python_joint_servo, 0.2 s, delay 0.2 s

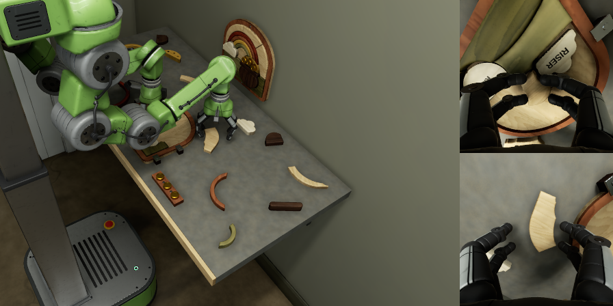R joints -7 -19 64 63 128 137 -5, 470 -149 39, 0 0 -100, -77 64 0, 74, tips 18 -45 146, 18 45 147, -18 45 147, -18 -45 147. L joints -34 -25 40 99 116 153 13, 331 29 24, 0 0 -100, 73 69 0, 17, tips 18 12 127, 18 -21 129, -18 -20 130, -18 27 132. Torso joints 761. Base. Camera -167 -924 984, 47 51 -72, 80 -59 10
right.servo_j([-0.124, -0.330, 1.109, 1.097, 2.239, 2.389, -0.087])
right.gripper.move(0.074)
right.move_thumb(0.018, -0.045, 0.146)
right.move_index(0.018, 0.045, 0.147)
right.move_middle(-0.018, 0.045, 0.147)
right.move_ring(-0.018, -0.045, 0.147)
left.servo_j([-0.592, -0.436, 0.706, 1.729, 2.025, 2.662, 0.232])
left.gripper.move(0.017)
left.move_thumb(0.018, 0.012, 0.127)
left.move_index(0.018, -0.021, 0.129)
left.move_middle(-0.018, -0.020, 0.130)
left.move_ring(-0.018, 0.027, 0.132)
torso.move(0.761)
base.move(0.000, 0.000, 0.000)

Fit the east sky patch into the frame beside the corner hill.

right.servo_j([-0.124, -0.331, 1.111, 1.098, 2.238, 2.390, -0.088])
right.move_thumb(0.018, -0.044, 0.146)
right.move_index(0.018, 0.045, 0.146)
right.move_middle(-0.018, 0.045, 0.146)
right.move_ring(-0.018, -0.045, 0.146)
left.servo_j([-0.593, -0.441, 0.701, 1.728, 2.055, 2.627, 0.263])
left.gripper.move(0.002)
left.move_index(0.018, -0.012, 0.126)
left.move_middle(-0.018, -0.012, 0.126)
left.move_ring(-0.018, 0.012, 0.125)
